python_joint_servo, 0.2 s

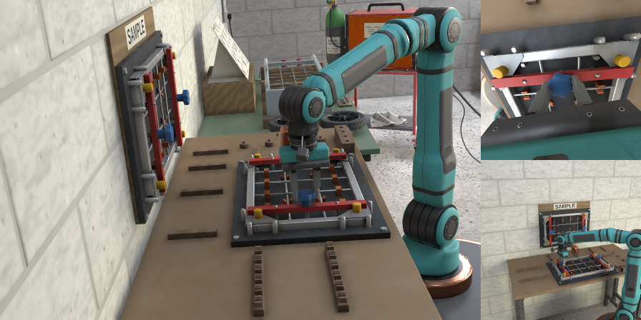R joints -48 -4 108 0 76 125, 429 408 83, 0 0 -100, 97 22 0, 40. Camera 380 1728 663, 14 -93 -34, -99 -12 -8
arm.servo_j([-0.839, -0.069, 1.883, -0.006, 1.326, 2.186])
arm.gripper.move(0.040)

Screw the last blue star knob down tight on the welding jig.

arm.servo_j([-0.838, -0.069, 1.883, -0.005, 1.327, 2.201])
arm.gripper.move(0.070)
